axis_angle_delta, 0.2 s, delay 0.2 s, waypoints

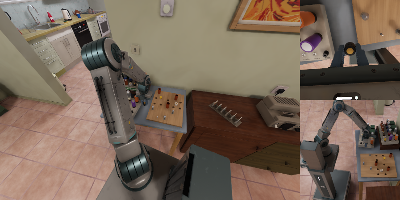R 215 -416 142, -1 0 -100, -100 -5 1, 24. Base. Head -67 47. Camera -45 77 773, 27 -63 -73, -92 -40 0

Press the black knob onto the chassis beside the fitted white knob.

position: 9.9 3.6 0.7; rotation: -0.03 -0.42 -0.91 0.6; gripper: 0.0
base: 0.0 0.0 0.0
head: 0.1 0.0
